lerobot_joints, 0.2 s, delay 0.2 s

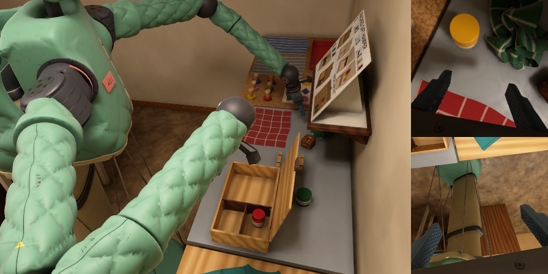R joints 108 80 -108 138 115 -95 -109, 419 -347 499, -41 11 -90, -22 -98 -1, 110. L joints 81 44 -120 76 -103 36 -142, 912 398 99, 34 -4 -94, -11 -99 0, 76. Torso joints 934. Base. Camera 451 -941 1129, -2 76 -65, 99 -6 -10
{"right_j1.pos": 107.9, "right_j2.pos": 80.2, "right_j3.pos": -108.0, "right_j4.pos": 138.3, "right_j5.pos": 115.5, "right_j6.pos": -95.2, "right_j7.pos": -109.3, "right_grip.pos": 100, "left_j1.pos": 80.7, "left_j2.pos": 43.8, "left_j3.pos": -119.8, "left_j4.pos": 75.7, "left_j5.pos": -103.5, "left_j6.pos": 35.5, "left_j7.pos": -141.8, "left_grip.pos": 69, "t1.pos": 934.1, "forward.pos": 0.0, "left.pos": 0.0, "turn_left.pos": 0.0}

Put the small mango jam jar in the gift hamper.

{"right_j1.pos": 107.9, "right_j2.pos": 80.3, "right_j3.pos": -108.0, "right_j4.pos": 138.4, "right_j5.pos": 115.5, "right_j6.pos": -95.2, "right_j7.pos": -109.3, "right_grip.pos": 100, "left_j1.pos": 79.5, "left_j2.pos": 43.2, "left_j3.pos": -118.2, "left_j4.pos": 69.6, "left_j5.pos": -97.9, "left_j6.pos": 35.3, "left_j7.pos": -148.5, "left_grip.pos": 69, "t1.pos": 934.1, "forward.pos": 0.0, "left.pos": -0.1, "turn_left.pos": 0.0}
